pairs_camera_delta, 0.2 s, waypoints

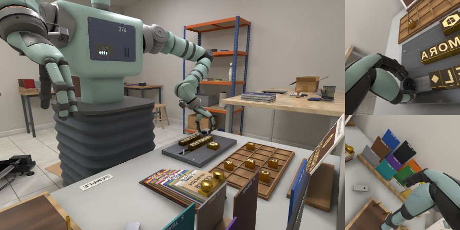R -181 -13 302, 1 98 22, 76 14 -63, 81, tips 13 -10 103, 18 89 104, 3 90 105. L 146 70 884, 0 98 22, -98 -4 18, 31, tips 13 -17 104, 20 -62 105, 5 -61 106. Base. Camera 303, 0 -98 -22

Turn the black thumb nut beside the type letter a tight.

R: position x=+0 y=+0 z=+0 thumb thumb_x=+0 thumb_y=+0 thumb_z=+0 index index_x=+0 index_y=+0 index_z=+0 middle middle_x=+0 middle_y=+0 middle_z=+0 | L: position x=-2 y=+2 z=+0 rotation rx=+0.2 ry=-24.2 rz=-6.1 grip=+1 thumb thumb_x=+0 thumb_y=+1 thumb_z=+0 index index_x=+0 index_y=+1 index_z=+0 middle middle_x=+0 middle_y=+0 middle_z=-1 | base forward=+1 left=+0 turn_left=+0.0
